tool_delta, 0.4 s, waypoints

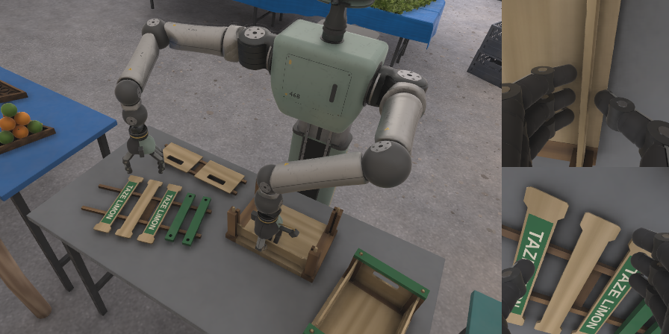R -322 919 933, 0 100 0, 97 0 25, 88, tips 0 -56 146, 23 49 147, 0 49 147, -23 49 147. L 108 963 666, 7 99 11, -50 13 -85, 16, tips 0 18 144, 23 -16 146, 0 -17 146, -23 -17 146. Base. Camera 1827, 4 69 72, 100 -6 0

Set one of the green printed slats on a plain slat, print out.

R447419495500499546481t500512500i500493500m500493500r500493500 L500493440500500500514t500508500i500494500m500493500r500494500 B500500500
